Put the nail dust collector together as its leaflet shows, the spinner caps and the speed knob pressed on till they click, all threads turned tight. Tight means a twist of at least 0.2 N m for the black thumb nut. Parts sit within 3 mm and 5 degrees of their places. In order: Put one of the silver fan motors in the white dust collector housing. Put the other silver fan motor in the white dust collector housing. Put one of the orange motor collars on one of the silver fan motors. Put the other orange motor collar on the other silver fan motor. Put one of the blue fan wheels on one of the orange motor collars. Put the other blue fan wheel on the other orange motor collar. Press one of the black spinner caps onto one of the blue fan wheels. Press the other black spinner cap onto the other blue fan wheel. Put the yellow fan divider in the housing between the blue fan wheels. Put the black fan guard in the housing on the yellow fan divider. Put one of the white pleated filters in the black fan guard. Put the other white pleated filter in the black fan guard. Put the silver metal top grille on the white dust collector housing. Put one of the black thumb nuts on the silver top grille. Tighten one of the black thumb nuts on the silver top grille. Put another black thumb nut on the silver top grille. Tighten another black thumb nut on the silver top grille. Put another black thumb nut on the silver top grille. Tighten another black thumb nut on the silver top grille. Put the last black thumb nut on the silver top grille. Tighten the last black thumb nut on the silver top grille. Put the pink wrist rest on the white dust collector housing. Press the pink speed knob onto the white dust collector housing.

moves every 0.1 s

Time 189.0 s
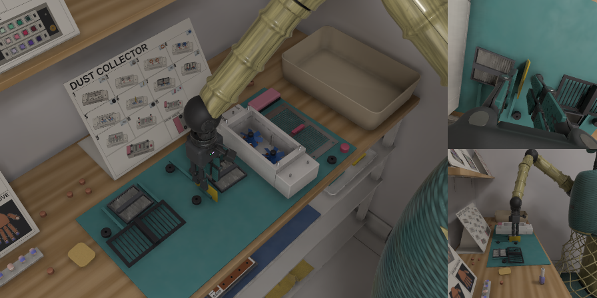C549 R488761451501600500428500430030e565614475

hold
R499505500
R500513499e494509502
R500517499500501500500
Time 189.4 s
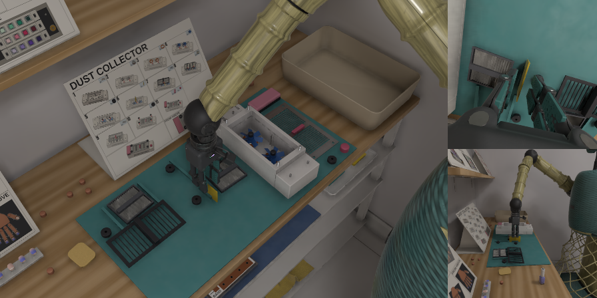C549 R487765450501600500428500430030e564616475

R499516500
R500510500
hold
hold
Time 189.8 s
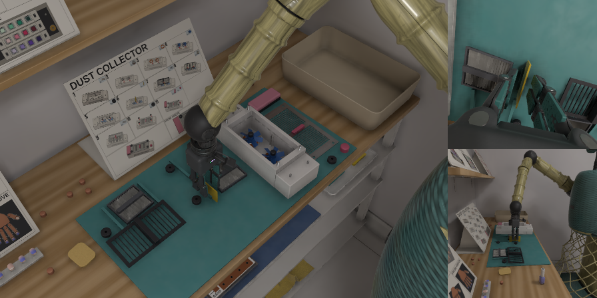C549 R487769450501600500428500431030e561619475

hold
hold
R499500499500500500470
hold
R500500500
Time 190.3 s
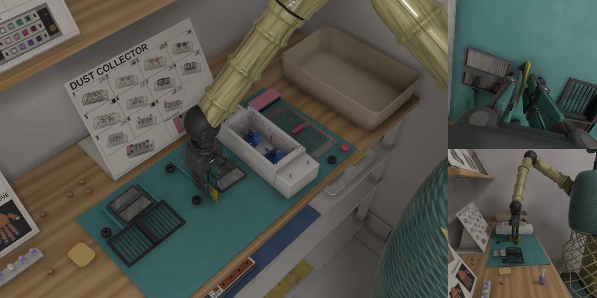C549 R487769450501600500428500431002e561619475

hold
hold
hold
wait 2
R500488499
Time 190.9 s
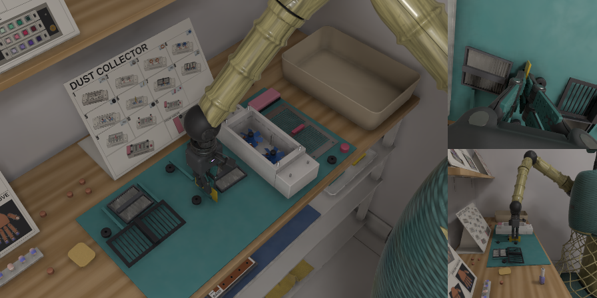C549 R487769450501600500428500431003e561619475

R500476500
R502468501500503500500e517482502
R505468503500507500500e520482503
R512471511499515501500e523477501
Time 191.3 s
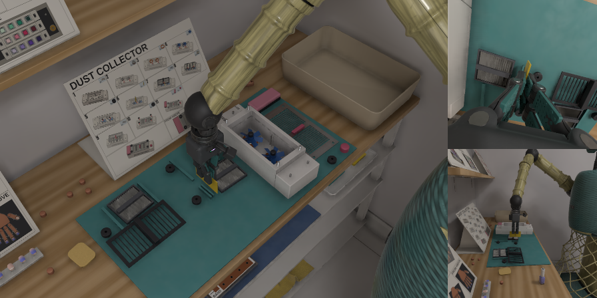C549 R488757451500600500424500435003e568611475

R521476519499525501500e526475500
R530480527498535500500
R536485532498542500500
R537488534498545500500e528473494
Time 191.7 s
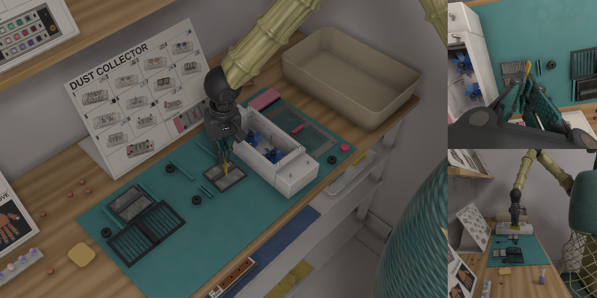C549 R500748462498600498402498478003e580600474

R536489532498546500500e526477494
R536489532498546500500e525478494
R536490533497544500500e524480493
R535493532497539499500e521485496
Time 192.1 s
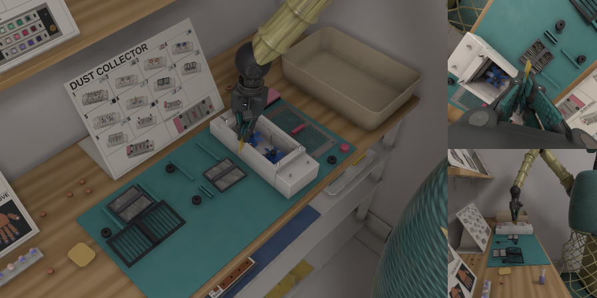C549 R516744476496600496411498545003e591590472

R531498528498532499500e516491499
R521507520499522499500
R512516512499514499500
R505522505500507499500
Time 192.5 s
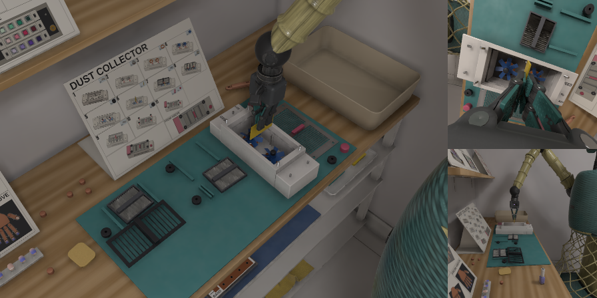C549 R526746486495600494433501574003e595589473

R501522501
R500515499
R500506499
hold
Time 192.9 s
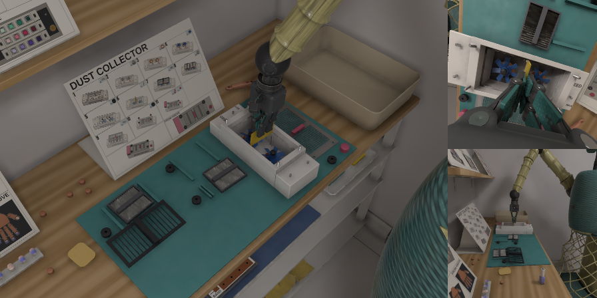C549 R526753486495600495434501575003e590592474

R500500500
hold
hold
R500502499
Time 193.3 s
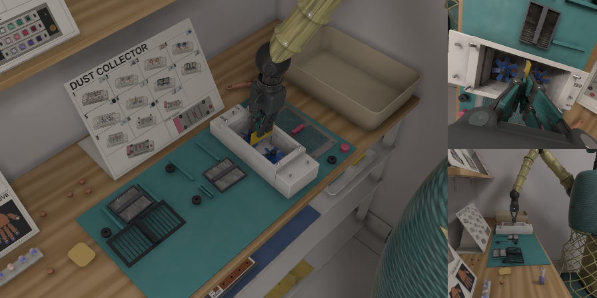C549 R526753486495600495434501575003e590592474

R501504499
R501505500
R500504500
R500503500
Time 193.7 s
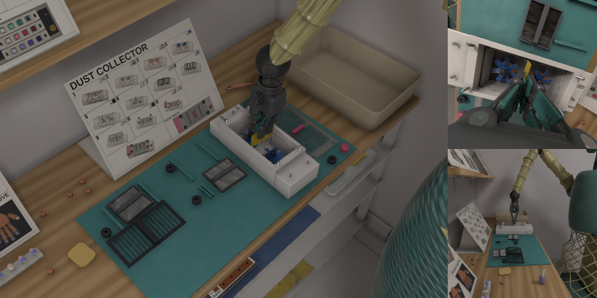C549 R526755486495600495434501575003e589593474

R501503501
R501503501
R500503500501499499500
R499504498502499498500
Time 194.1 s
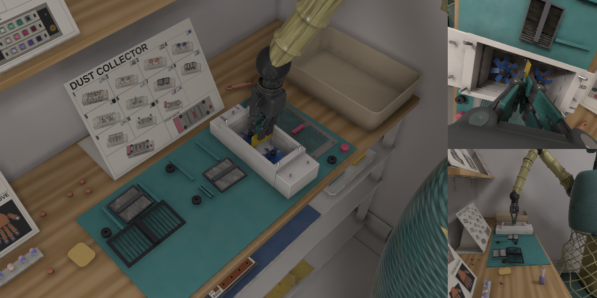C549 R526756486496600495434501575003e587594474

R498504498503500496500e483501487
R498503498503500497500e487500490
hold
hold
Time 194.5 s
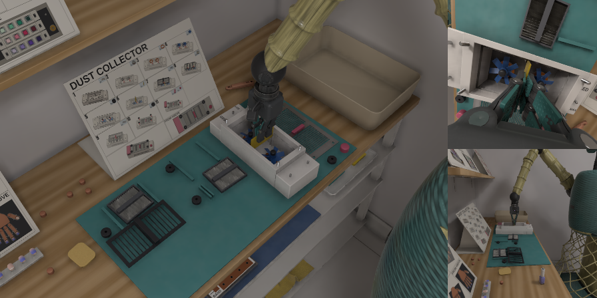C549 R526758486499600499434500575003e583594470

hold
R500503499
R499507499501500499500
R499511499
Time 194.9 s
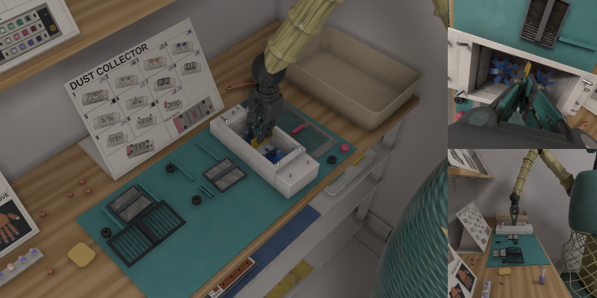C549 R526759486500600499434500575003e581595470

R499512500
R500512500
R500512500
R500511499
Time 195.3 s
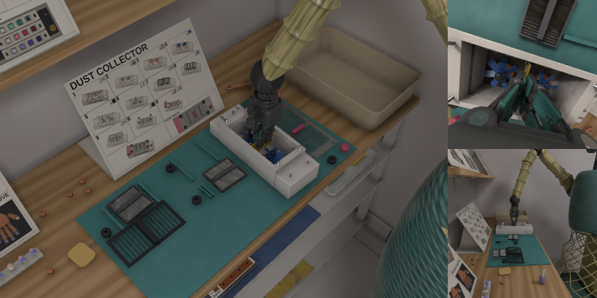C549 R526764486500600500434500575003e577598471

R499509499
R499506500
R500504500
hold
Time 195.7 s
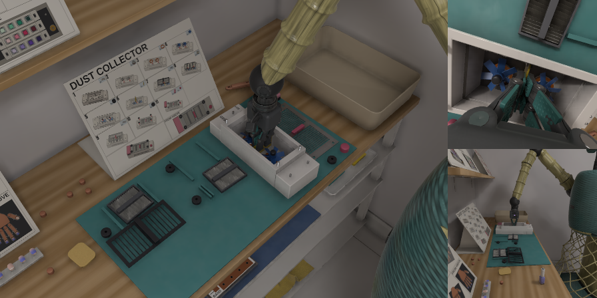C549 R526767486500600500434500575003e575600471

hold
R500501500500500500525
R500500500
R500499500
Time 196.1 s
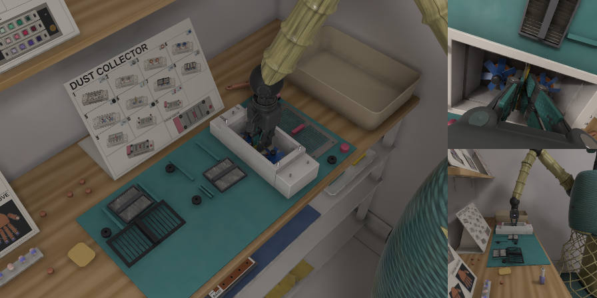C549 R526767486500600500434500575019e575600470

R500496500
R500484499
R500471499e520482497
R499465499500499500500e524480496
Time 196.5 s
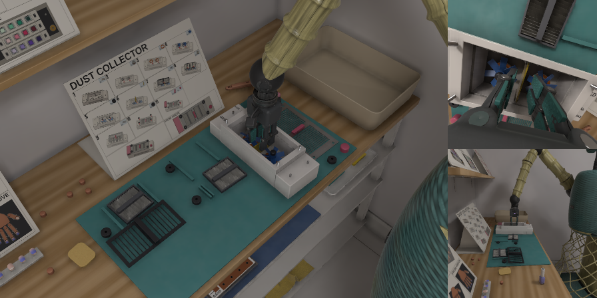C549 R526761486500600500434500575031e579596469

R498468497500498500500
R490476491500495500500
R481485484500491500500
R471494475500485500500
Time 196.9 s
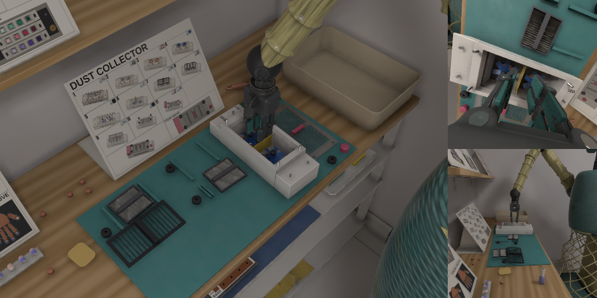C549 R521750482500600500428500569031e584590466

R464501468501481500500e480507491
R460505464501478500500e475511491
R458506463501476501500e474513491
R458507463501474501500e474514492
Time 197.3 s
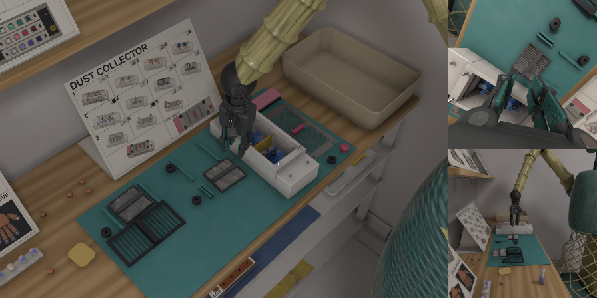C549 R505751467499600501410499543031e573594461

R458507463501472501500e474516492
R458507463502471501500e474517492
R459507463502471501500e475519493
R459507463502471501500e475520493
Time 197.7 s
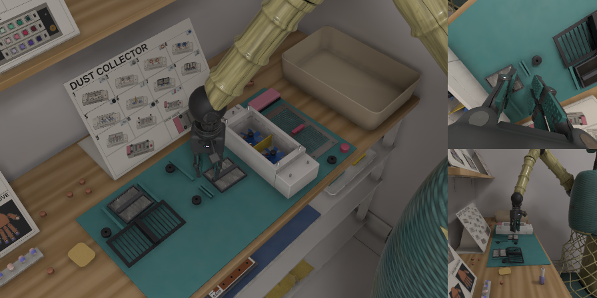C549 R487754451498600503400498501031e562601457

R459507463502472500500
R458507463502473500500
R458507463502473501500e474525491
R459507463502474501500
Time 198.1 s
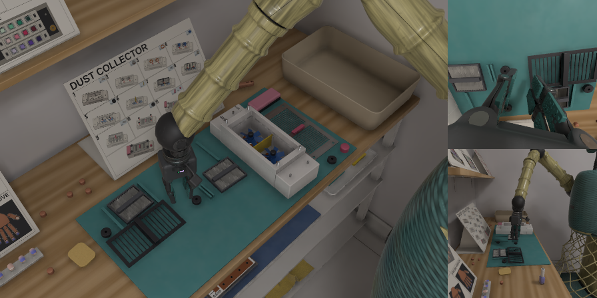C549 R469757435496600505408499460031e550611453

R460508465501477500500
R463511467501481500500
R469515473502485500500e478526488
R480517482501489501500
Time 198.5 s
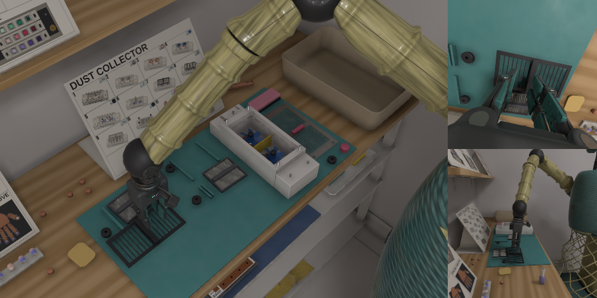C549 R453762421496600506424501435031e540623447

R491518491500493501500
R497511498
R499504499
R500500500
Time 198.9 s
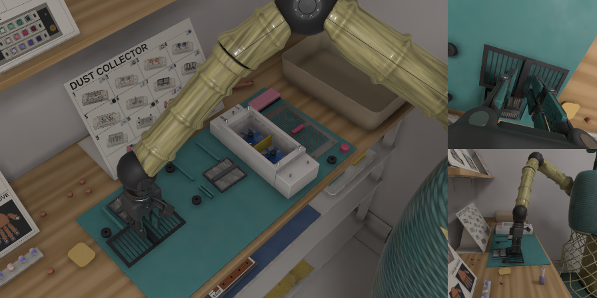C549 R450767418495600506428500430031e536628446

hold
hold
hold
hold
R501500501
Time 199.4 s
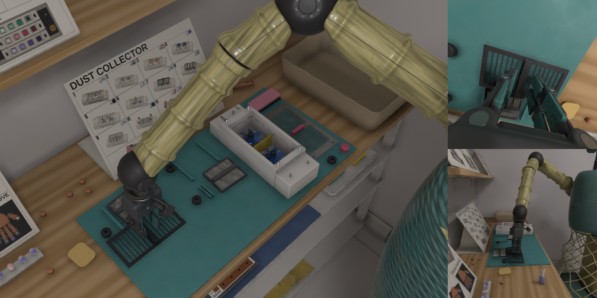C549 R450767418494600506428500430031e536628446

hold
hold
hold
R499508499
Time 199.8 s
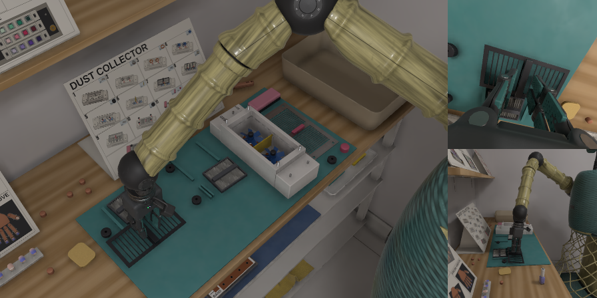C549 R451767419494600506428500430031e537628446

R498515499501500500500
R498516499
R499511499
R500506499
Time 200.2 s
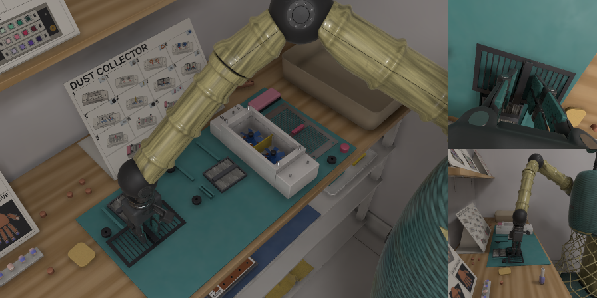C549 R450773418495600507428501430031e534631445

hold
hold
hold
R501499500500500500469
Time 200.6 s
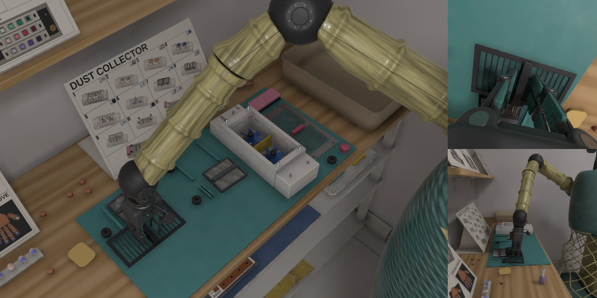C549 R450774418494600507428501430031e534631444

hold
R500500500
hold
hold
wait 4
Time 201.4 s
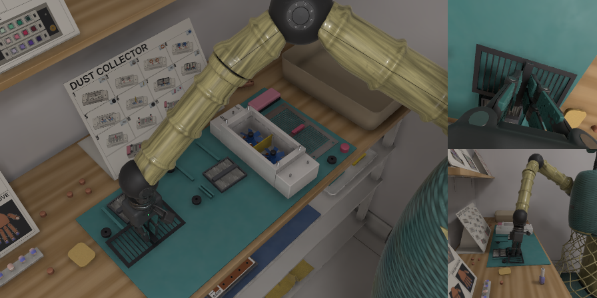C549 R450774418494600507428500430014e534631444

R500489500
R501478501500501499500e508488505
R506472505499504499500e513482508
R513474511499508500500e516479509
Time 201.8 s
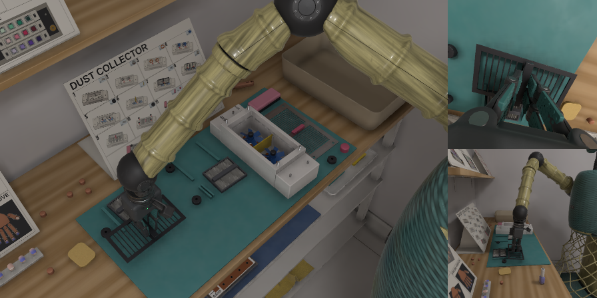C549 R451766419495600506426501432014e537626446

R523478521499513500500e521474512
R533482529499518499500e524472514
R539484535498522499500e527472515
R541487536498524499500e527473514
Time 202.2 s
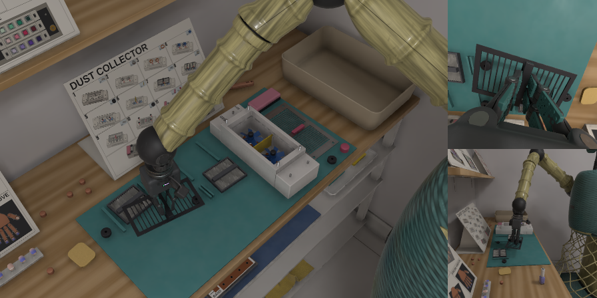C549 R464758431496600506412500453014e547614451

R542489536499526498500e527475512
R542489537499527498500
R542489537499528498500
R542488537499529498500e526477508
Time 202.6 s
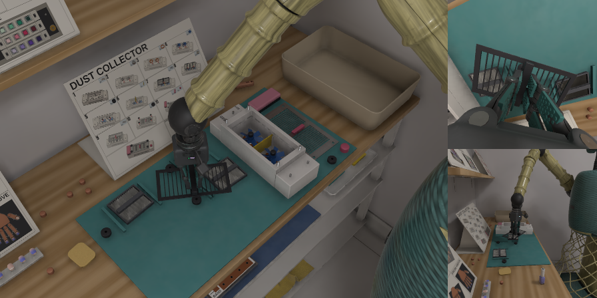C549 R482753446500600505400501491014e559603455

R542488537500530498500e526479507
R542488537500530498500e526480506
R542489536500528498500e525482504
R542489537501527498500e524483504
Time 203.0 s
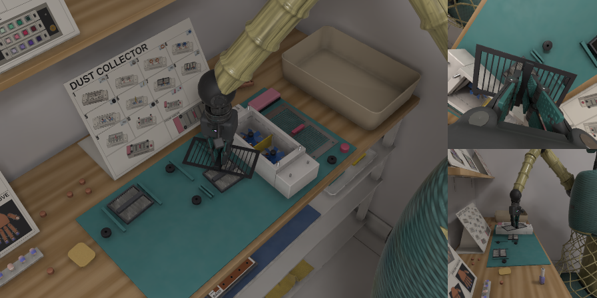C549 R500748462504600503406503534014e570594458

R541489537501526498500e524484504
R541489536501525498500e524485504
R539492534501521498500e521489505
R535496531501517498500e517492505
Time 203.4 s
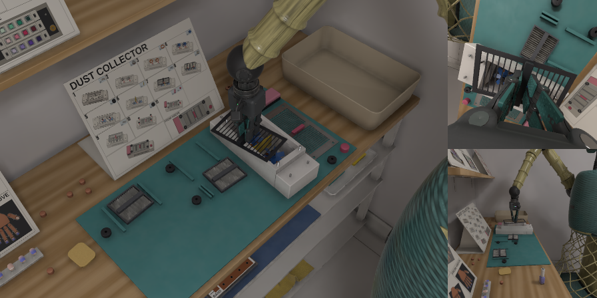C549 R517744478507600502424504565014e581588461

R526504524501513498500e507499505
R517512516501509498500e498504504
R508519507501505499500e490509503
R502521502
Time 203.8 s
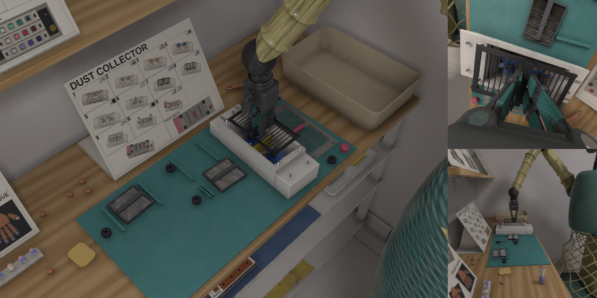C549 R525749485509600502434505575014e582589464

R500514500
R500505500
hold
R500500499
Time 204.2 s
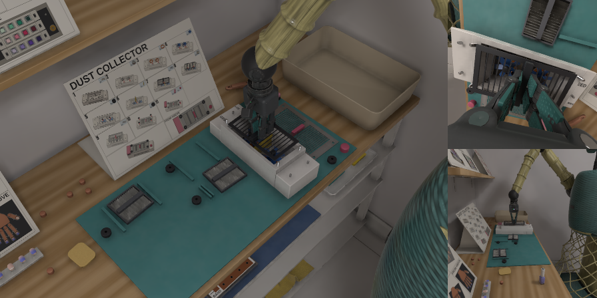C549 R525752485509600502434505575014e579592464

hold
hold
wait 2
R501500500
R502501500
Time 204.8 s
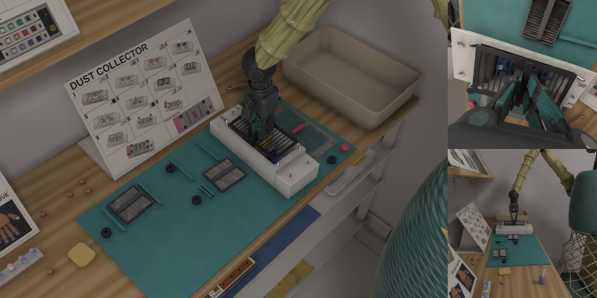C549 R525753485509600502434505575014e579592464

R502503500
R501504500
R498504500
R496503500
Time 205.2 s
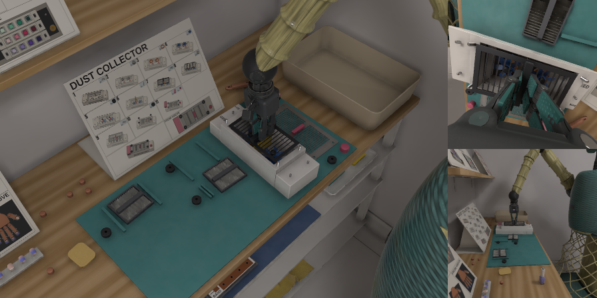C549 R526754486509600502434505575014e578593464

R497504500
R499505500500500501500
R500506500499500503500
R501506500499500504500
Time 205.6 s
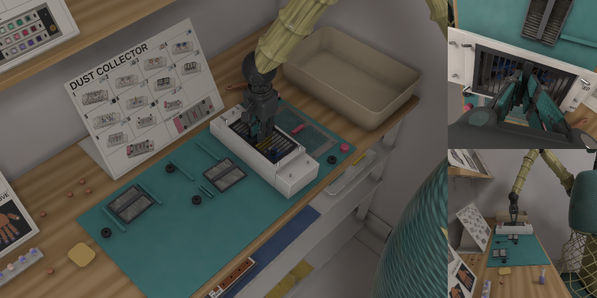C549 R525756486508600502434504575014e578594466

R501506500499500504500
R502506500499500504500
R502506500499500504500
R502506500499500503500
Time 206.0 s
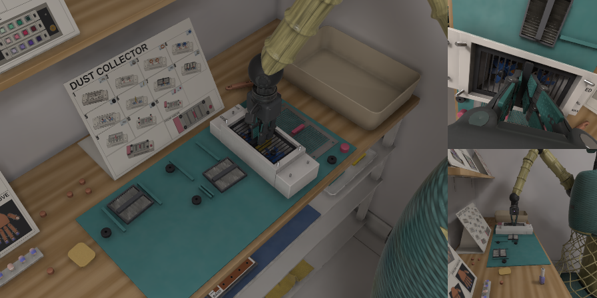C549 R526759486502600500434501575014e580595469

R500506499
R500505499
hold
R500501500
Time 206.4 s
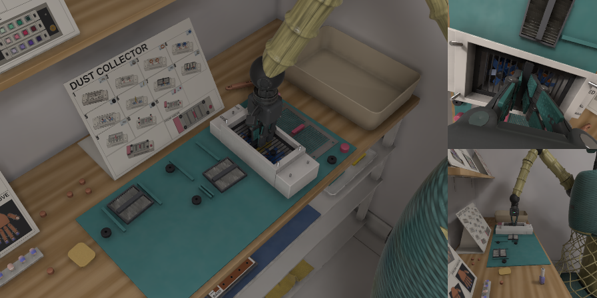C549 R526761486501600500434501575014e579596470

hold
hold
R500500500500500500516
hold
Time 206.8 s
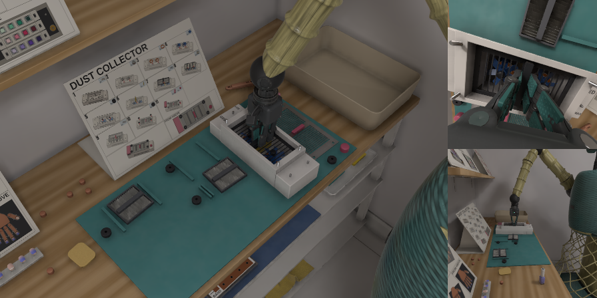C549 R526761486501600500434501575020e579596470

R500499500
R500495499
R500486499e511492500
R499478499
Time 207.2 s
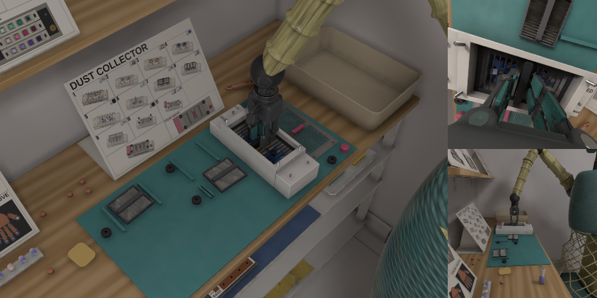C549 R526759486501600500434501575030e581595470

R495478496
R488484490
R478492483
R469499477500501500500e480503486
